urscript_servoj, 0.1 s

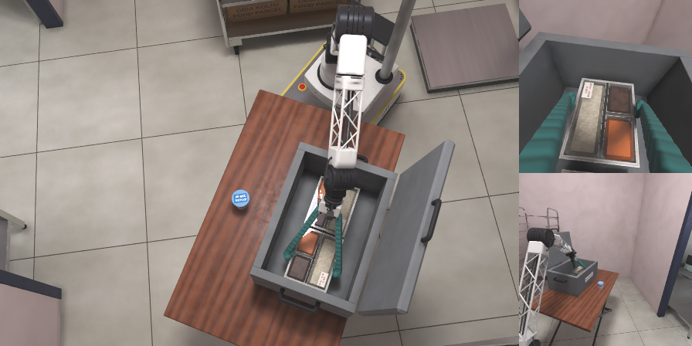R joints -32 23 98 -24 23 33, 973 488 881, 60 18 -78, 29 -96 0, 171. Torso joints 171. Camera 1314 634 2920, -24 -25 -94, -61 79 -5
servoj([-0.5536, 0.4026, 1.7054, -0.4126, 0.4061, 0.5831])
rq_move(26)
set_torso([0.171])

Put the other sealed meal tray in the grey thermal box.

servoj([-0.5534, 0.4223, 1.7266, -0.4375, 0.3801, 0.6128])
rq_move(52)
